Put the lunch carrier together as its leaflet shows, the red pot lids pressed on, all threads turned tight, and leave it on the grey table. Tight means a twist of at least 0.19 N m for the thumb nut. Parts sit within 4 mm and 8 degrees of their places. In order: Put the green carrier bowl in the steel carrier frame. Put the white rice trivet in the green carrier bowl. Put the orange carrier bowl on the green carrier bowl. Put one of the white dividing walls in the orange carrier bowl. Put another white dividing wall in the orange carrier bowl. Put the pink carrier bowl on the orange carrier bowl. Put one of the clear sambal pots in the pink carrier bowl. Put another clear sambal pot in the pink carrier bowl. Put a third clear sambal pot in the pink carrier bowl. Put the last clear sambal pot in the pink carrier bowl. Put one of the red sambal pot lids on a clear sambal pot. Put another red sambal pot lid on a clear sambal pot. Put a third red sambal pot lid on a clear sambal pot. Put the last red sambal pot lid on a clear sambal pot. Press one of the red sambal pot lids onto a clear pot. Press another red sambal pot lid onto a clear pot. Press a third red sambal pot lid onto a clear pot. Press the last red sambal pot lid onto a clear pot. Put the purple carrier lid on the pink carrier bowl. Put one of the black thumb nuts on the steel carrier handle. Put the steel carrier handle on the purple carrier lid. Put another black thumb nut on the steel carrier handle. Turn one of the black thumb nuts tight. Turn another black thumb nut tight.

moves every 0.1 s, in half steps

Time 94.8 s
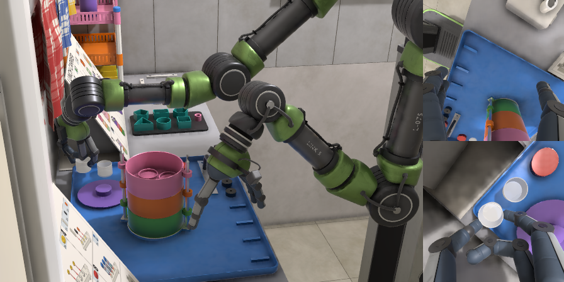C527 R416675568503598519587507451009t500474645i512522648m488478598e511620579 L509656483500600500416500446126t500579643i512422644m488421644e593652495

R532380478490486526500
R547368465488480530500
R565362448488474530500
R579364437490470529500
R590370425491464524500
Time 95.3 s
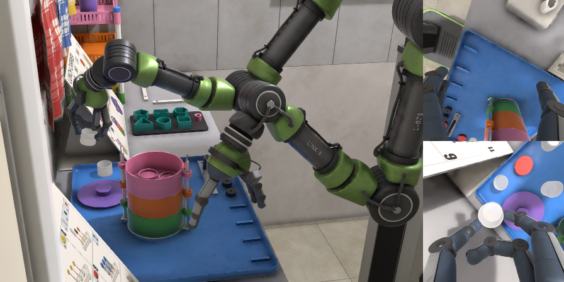C527 R426650559482598510591521463009t500474645i512522648m488478598e524632580 L509656483500600500416500446126t500579643i512422644m488421644e593652495

R596378418494462521500
R602390412496458516500
R607402406499456513500
R611418399503452508500
R614436396506450503500
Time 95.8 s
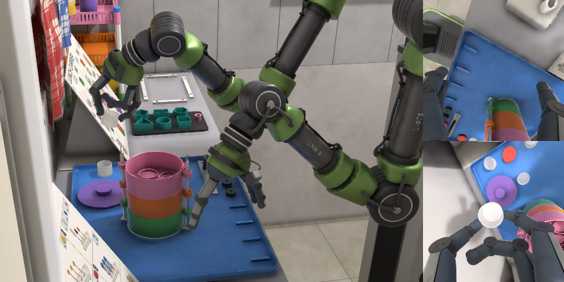C527 R446630541470595501595530490009t500474645i512522648m488478598e534637576 L509656483500600500416500446126t500579643i512422644m488421644e593652495

R613468395514448494500
R606504402521448484500
R589548414528454476500 L501498501
R569580433533460471500
R547600453530470471500
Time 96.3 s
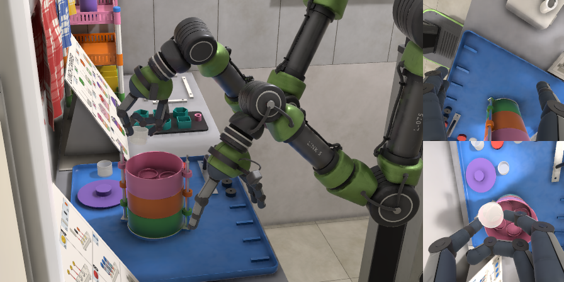C527 R464635524480598509595517525009t500474645i512522648m488478598e541638569 L509656483500600500416500446126t500579643i512422644m488421644e593652495

R529602472526480475500
R515588487516488482500
R507566496
R504538501
R503518503
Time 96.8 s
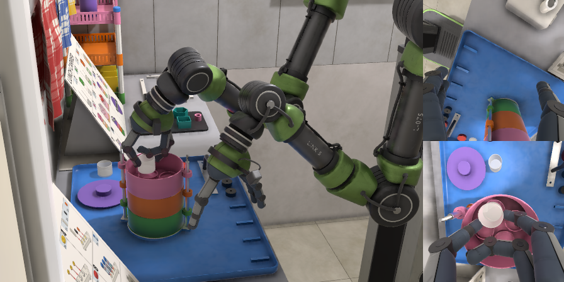C527 R467649521489598517594505532009t500474645i512522648m488478598e543639569 L509656483500600500416500446126t500579643i512422644m488421644e593652495

hold
R501502501
hold
hold
R501498501
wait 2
R502498504
hold
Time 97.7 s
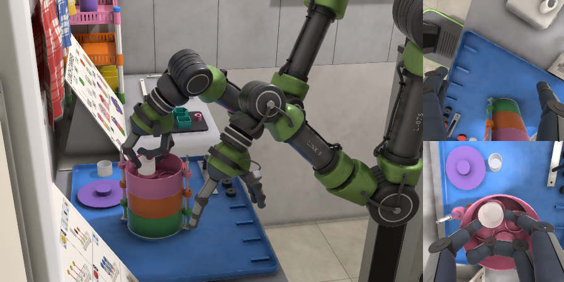C527 R467650521489598517594505532009t500474645i512522648m488478598e543639570 L509656483500600500416500446126t500579643i512422644m488421644e593652495

hold
hold
hold
R503502503
R504506501
R506510503501500501500
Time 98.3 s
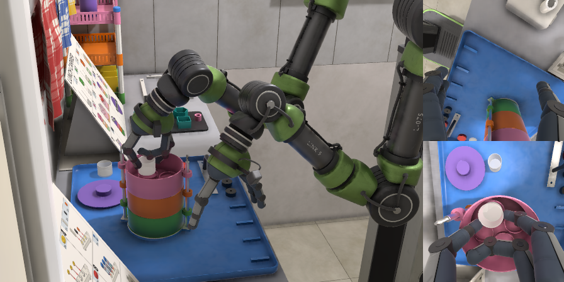C527 R467650522489598517594505532009t500474645i512522648m488478598e544639570 L509656483500600500416500446126t500579643i512422644m488421644e593652495

R504514501
R504516501
R501514501500500500500
R501510501
hold
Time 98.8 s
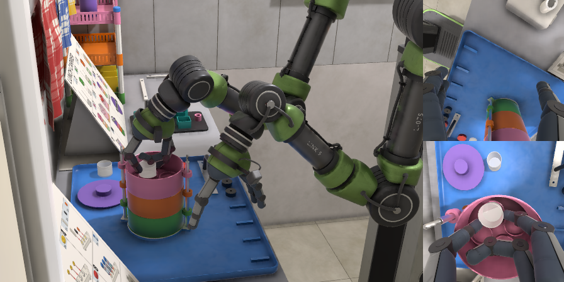C527 R467653522489598518594505533009t500474645i512522648m488478598e545640571 L509656483500600500416500446126t500579643i512422644m488421644e593652495

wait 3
Rt500496500i500504500
Rt500494500
hold
Rt500498500i500504500
Rt500501500i500503499
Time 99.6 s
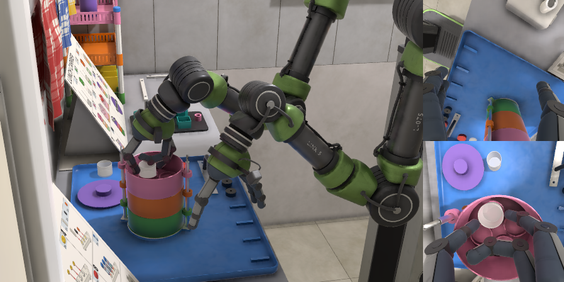C527 R467654522489598518594505533016t500469645i512526648m488478598e545640571 L509656483500600500416500446126t500579643i512422644m488421644e593652495

Ri500503499
hold
Rt500501500
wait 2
R501484501
R501466501
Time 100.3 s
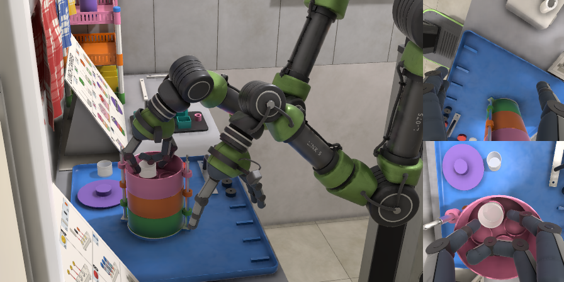C527 R467653522489598518594505533016t500471645i512529647m488478598e545640571 L509656483500600500416500446126t500579643i512422644m488421644e593652495

R499440507499502499500
R492420514499504499500
R478412535496508499500
R464418556494512497500
R445446582491516497500
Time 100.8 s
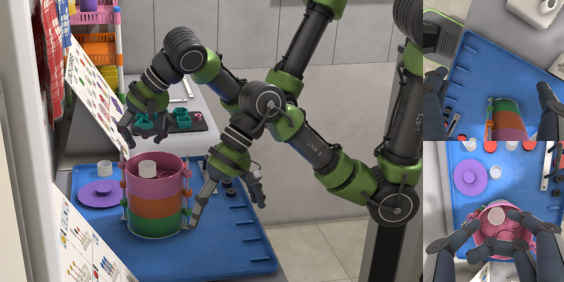C527 R464638527491598516596505528016t500471645i512529647m488478598e539637568 L509656483500600500416500446126t500579643i512422644m488421644e593652495

R431476603490518496500
R420516617490520496500
R418544623490520496500
R419570621490520496500
R422584619490520496500
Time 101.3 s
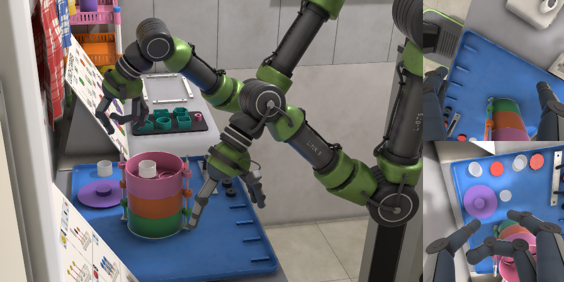C527 R448644549496599510599503515016t500471645i512529647m488478598e532636578 L509656483500600500416500446126t500579643i512422644m488421644e593652495

R424596613489520498500
R427602607489520498500
R434610600489520498500
R441610590490520496500
R453604574491518497500
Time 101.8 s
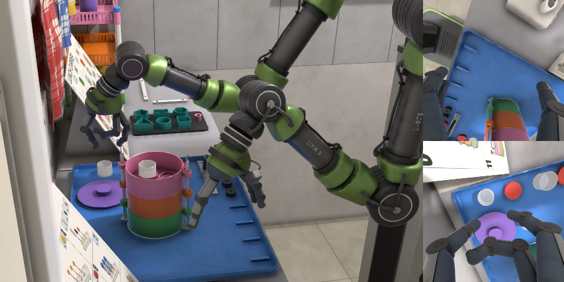C527 R434664569500600503600500501016t500471645i512529647m488478598e530638589 L509656483500600500416500446126t500579643i512422644m488421644e593652495

R464590556493514499500
R478560535
R491532519
R499510507499502501500
hold
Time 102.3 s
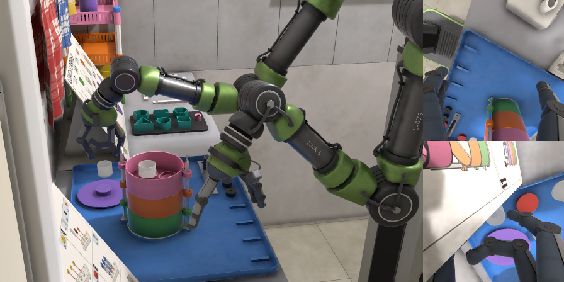C527 R430674574500600500600500496016t500471645i512529647m488478598e530638592 L509656483500600500416500446126t500579643i512422644m488421644e593652495

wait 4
R501498499
hold
hold
R501508499
R503518500
R504526498
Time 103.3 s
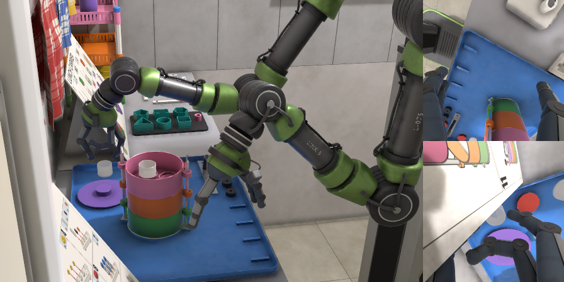C527 R430675574500600500600500496016t500471645i512529647m488478598e530639592 L509656483500600500416500446126t500579643i512422644m488421644e593652495

R504528498
R503524500
R503520500
hold
hold
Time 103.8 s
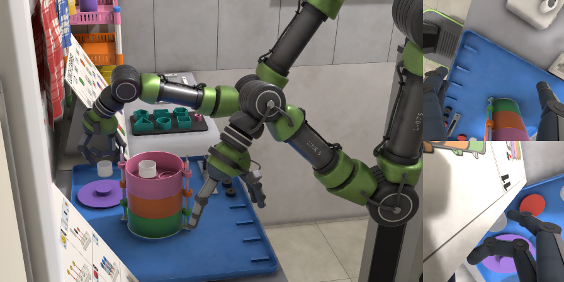C527 R430680574500600500600500496016t500471645i512529647m488478598e531639593 L509656483500600500416500446126t500579643i512422644m488421644e593652495

hold
hold
Rt500504500i500496501
Ri500497501
Rt500503500i500497501
Ri500495500
